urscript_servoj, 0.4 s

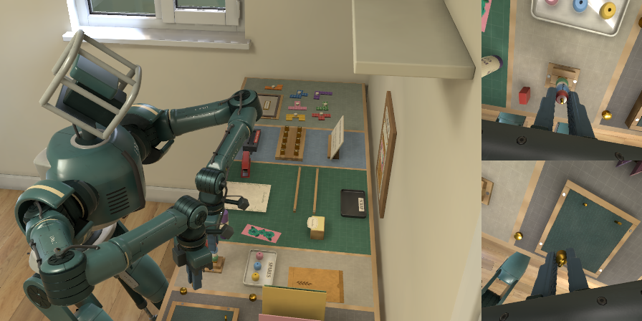R joints 112 45 -103 117 -74 86 -162, 385 -159 139, -1 0 -100, 79 -62 0, 15. L joints 106 23 -104 117 100 -76 103, 345 39 82, 0 0 -100, 20 -98 0, 17. Torso joints 303. Base. Camera 853 -1018 1104, -31 78 -54, 93 36 -2
servoj([1.9593, 0.7819, -1.7917, 2.0477, -1.2939, 1.5063, -2.8235]) # right
rq_move(221) # right
servoj([1.8577, 0.4014, -1.8190, 2.0486, 1.7516, -1.3347, 1.7914]) # left
rq_move(215) # left
set_torso([0.303])
set_base([0.000, 0.000, 0.0000])

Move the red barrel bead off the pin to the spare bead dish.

rq_move(237) # right
servoj([1.8883, 0.4112, -1.7828, 2.0423, 1.7990, -1.3701, 1.7758]) # left
rq_move(224) # left
